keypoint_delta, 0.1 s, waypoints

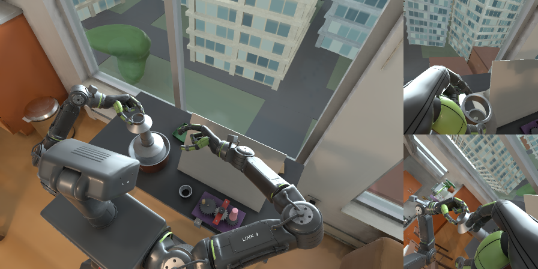R -61 761 533, -98 16 -10, -11 -4 99, 50, tips 15 14 124, 24 80 125, 6 79 125, -10 40 66, -21 39 60. L -253 807 675, 64 62 -45, -57 -1 -82, 32, tips 15 -13 124, 15 -76 125, 6 -45 63, -10 -43 56, -22 -42 51. Base. Camera 1111, 1 81 59, 100 -1 0

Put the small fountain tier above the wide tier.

R500500500500500495499500504t500500500m500500500r500499499l499500499 L506508490516499520495499498t501488498i501513498m500500500r500501500l501500500 B501500501
